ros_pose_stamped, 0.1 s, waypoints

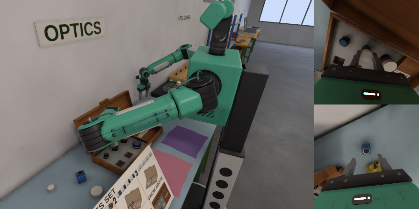R 553 -391 130, 1 0 -100, -34 -94 -1, 68. L 522 139 73, 0 0 -100, 14 -99 0, 37. Base. Camera 46 898 829, 25 -84 -48, -95 -32 6
right_pose: {position: {x: 0.5531, y: -0.3911, z: 0.1298}, orientation: {x: -0.985, y: 0.171, z: -0.003, w: 0.003}}
right_gripper: {position: 0.0678}
left_pose: {position: {x: 0.5216, y: 0.1388, z: 0.0733}, orientation: {x: 0.997, y: 0.072, z: -0.002, w: 0.002}}
left_gripper: {position: 0.0368}
base: {forward: 0.0000, left: 0.0000, turn_left: 0.000}

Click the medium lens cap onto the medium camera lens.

right_pose: {position: {x: 0.5526, y: -0.3910, z: 0.1292}, orientation: {x: -0.985, y: 0.171, z: -0.003, w: 0.003}}
left_pose: {position: {x: 0.5207, y: 0.1385, z: 0.0676}, orientation: {x: 0.997, y: 0.072, z: -0.002, w: 0.002}}
left_gripper: {position: 0.0271}
base: {forward: 0.0005, left: 0.0000, turn_left: 0.001}
